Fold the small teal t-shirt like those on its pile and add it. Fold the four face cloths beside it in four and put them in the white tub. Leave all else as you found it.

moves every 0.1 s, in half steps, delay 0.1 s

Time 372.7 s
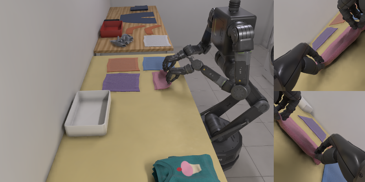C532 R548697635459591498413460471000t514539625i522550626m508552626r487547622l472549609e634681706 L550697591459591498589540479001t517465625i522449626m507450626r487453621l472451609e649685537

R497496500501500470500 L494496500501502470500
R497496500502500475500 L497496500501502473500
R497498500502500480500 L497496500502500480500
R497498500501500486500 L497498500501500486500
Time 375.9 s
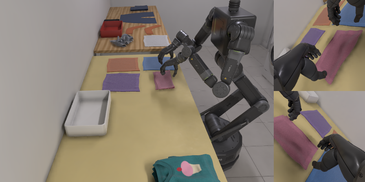C532 R547683639488599499405489472049t515515624i521579625m504579625r487580622l472582609e613677704 L549684594490599499589509456055t515488624i521418625m504418625r488418621l472416609e619681537

R481472530500504497500 L481482521498536494500
R481472530500504497500 L484490521498536494500
R482472526500504497500 L486494520499536496500
R484474524 L488498520500536497500
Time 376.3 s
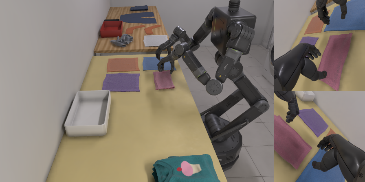C532 R543677646491600499404491474049t515514624i521579625m504579625r487580622l472582609e609674707 L545680599496600499573503432055t515488624i521418625m504418625r488418621l472416609e608676536

R485474523 L488498520500536497500
R485474523500502500500 L490500522500538497500
R484474524 L490502522499538498500
R484476521 L490504522500538500500
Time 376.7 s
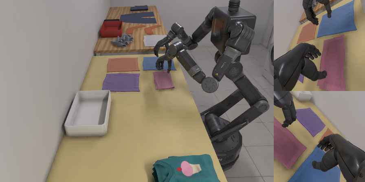C532 R539672651492600499403492476049t515514624i521579625m504579625r487580622l472582609e606671708 L542680603498600500553501415055t515488624i521418625m504418625r488418621l472416609e602673537

R484474521500502500500 L490504522502536499500
R486476520 L491506521502536499500
R486478520 L493510522499536498500
R486482517500502500500 L494514521499534498500
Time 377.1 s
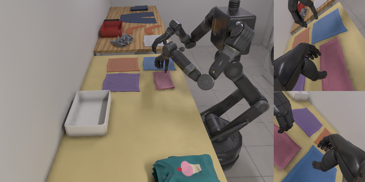C532 R536668656492600499403492477049t515514624i521579625m504579625r487580622l472582609e603669710 L540682608499600500530501405055t515488624i521418625m504418625r488418621l472416609e596669539

R489484515 L494512518500530500500
R491486511 L496512514500522500500
R494490505 L498508510500516500500
R498494501 L500504506
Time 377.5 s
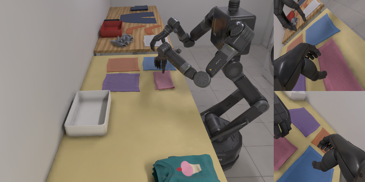C532 R533665659492600499403492478049t515514624i521579625m504579625r487580622l472582609e601667711 L539684612499600500509500400055t515488624i521418625m504418625r488418621l472416609e592667542

L501500502500504500500
hold
hold
R502498499
